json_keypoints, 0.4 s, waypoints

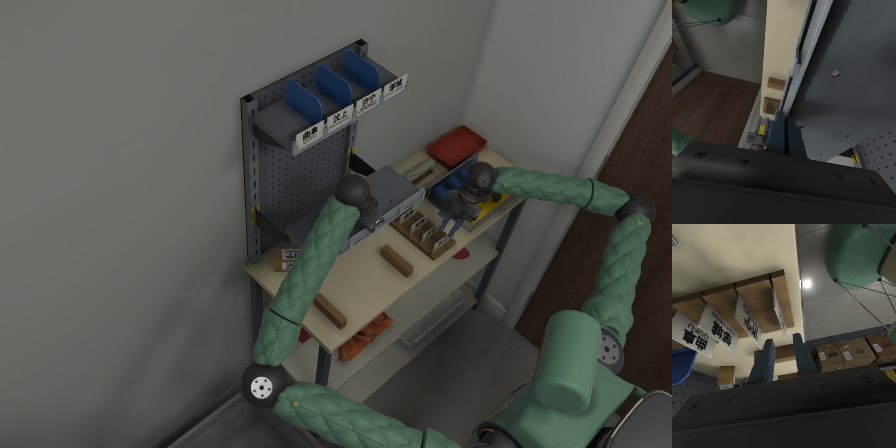R 642 -329 92, 0 50 -86, -100 0 0, 26. L 695 11 327, -1 -41 -91, 100 -1 -1, 2. Base. Camera 9 919 1656, 43 -48 -76, -68 -73 8
{"right": {"points": [641.8, -389.7, 195.5, 664.4, -329.4, 91.7, 618.9, -329.5, 91.7]}, "left": {"points": [696.2, 60.4, 436.0, 706.3, 11.0, 326.6, 683.9, 11.1, 326.8]}, "base": [0.0, 0.0, 0.000]}

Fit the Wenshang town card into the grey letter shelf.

{"right": {"points": [640.8, -390.1, 195.7, 663.4, -329.7, 91.9, 617.9, -329.8, 92.0]}, "left": {"points": [813.2, 61.4, 440.8, 817.9, 11.7, 331.2, 797.9, 11.6, 332.2]}}
